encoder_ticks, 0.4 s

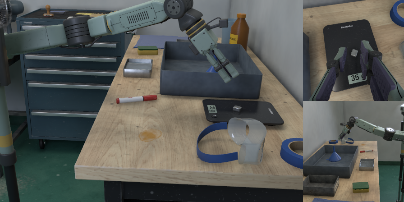R joints 73 99 72 44 105 68 -16, 130 -826 132, -17 -64 -75, -98 22 3, 26. Torso joints 619. Camera -896 -634 439, 93 3 -37, 4 -100 3
2877,3174,2871,2551,3248,2823,1868,26,619

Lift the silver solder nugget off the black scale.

2862,3115,2841,2533,3182,2786,2076,52,619
